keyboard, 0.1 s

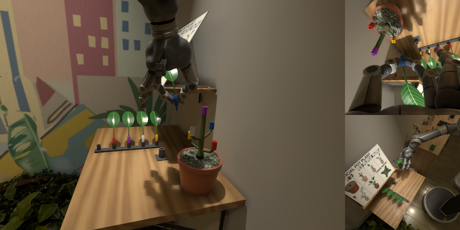R 14 81 498, 19 87 45, -96 8 25, 5, tips 0 -15 175, 30 95 176, 0 14 177, -30 97 176. Camera 368, 1 26 96, 100 -5 0

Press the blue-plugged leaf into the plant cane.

> d23 r2 w2 i1 e2 j2 x5
